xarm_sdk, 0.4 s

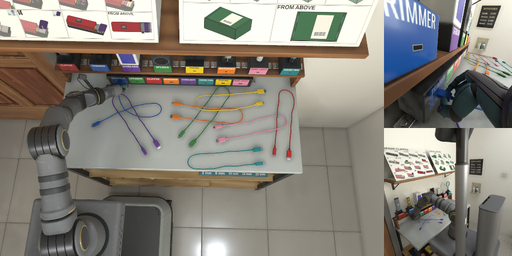R 638 -27 26, 62 -5 -79, 3 -100 8, 6, tips 15 25 92, 15 49 94, 6 38 53. Base. Camera 122 -337 1145, 29 1 -96, 3 -100 0
arm.set_servo_cartesian([638.5, -27.3, 26.4, 174.0, -37.8, 5.1])
arm.set_gripper_position(62)
arm.move_thumb(15.3, 25.0, 91.9)
arm.move_index(15.1, 49.2, 93.8)
arm.move_middle(5.6, 37.7, 52.9)
base.move(0.0, 0.0, 0.0)

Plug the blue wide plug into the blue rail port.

arm.set_servo_cartesian([638.6, -27.4, 26.7, 174.1, -37.8, 5.1])
arm.set_gripper_position(142)
arm.move_thumb(14.7, 18.2, 91.0)
arm.move_index(14.4, 56.6, 92.5)
arm.move_middle(5.6, 37.2, 54.4)
